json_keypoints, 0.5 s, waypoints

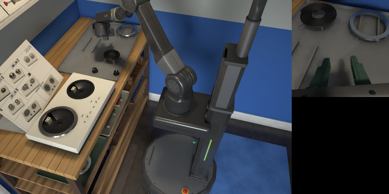R 641 -402 116, 22 -75 -62, -94 -34 8, 36. Base. Camera 3 861 1016, 19 -65 -74, -96 -28 0
{"arm": {"points": [615.1, -312.1, 190.6, 667.4, -392.8, 113.6, 614.9, -411.6, 118.1]}, "base": [0.0, 0.0, 0.000]}

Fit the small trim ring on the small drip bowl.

{"arm": {"points": [633.2, -463.7, 172.7, 678.6, -556.9, 106.2, 623.6, -567.0, 106.3]}}
